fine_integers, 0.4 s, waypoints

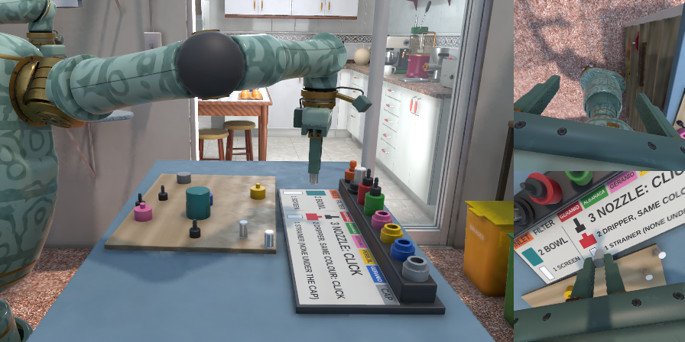R 303 -643 136, 1 1 -100, -100 -8 -1, 16. L 440 130 231, 0 0 -100, 0 -100 0, 110. Base. Camera -536 -800 384, 91 30 -30, 32 -95 1
30262,-64344,13609,-23020,21145,41,1581,43995,13025,23104,31413,6,-14,11000,0,0,0

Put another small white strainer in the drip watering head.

26213,-77599,13681,-23059,21197,-15,1357,44006,13000,23093,31419,6,-13,11000,0,3,1
